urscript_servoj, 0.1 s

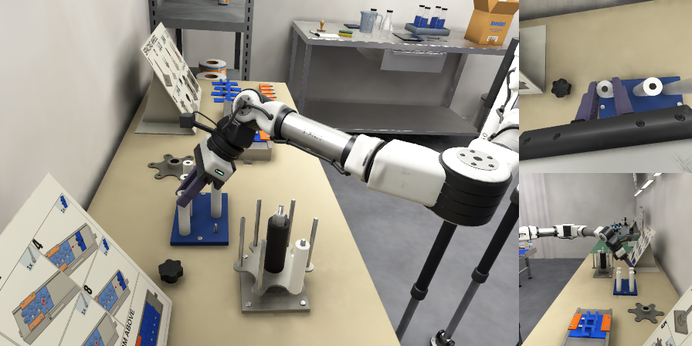R joints -29 88 89 90 123 70 -58, 906 -178 107, 59 -9 -80, -14 -99 0, 22. Torso joints 672. Camera 1017 438 546, -34 -78 -52, -93 36 7
servoj([-0.4993, 1.5313, 1.5457, 1.5746, 2.1393, 1.2267, -1.0177])
rq_move(205)
set_torso([0.672])

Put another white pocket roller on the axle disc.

servoj([-0.4985, 1.5686, 1.5093, 1.5743, 2.0968, 1.2579, -1.0000])
rq_move(255)
